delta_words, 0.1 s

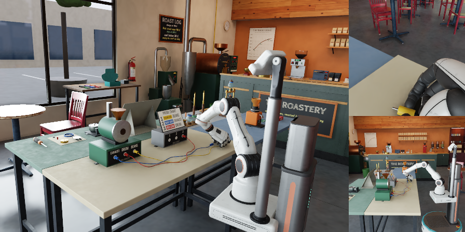R 387 694 2001, 15 84 52, 93 6 -36, 0, tips 25 51 153, 26 82 154, 9 61 96, -14 58 86, -30 57 78. Base. Camera 691, 1 24 97, 100 -4 0

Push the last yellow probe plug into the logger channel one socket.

R left 1 down 3 tipaway 0t501506498i501494498m500500496r500501496l500501498 B500500500
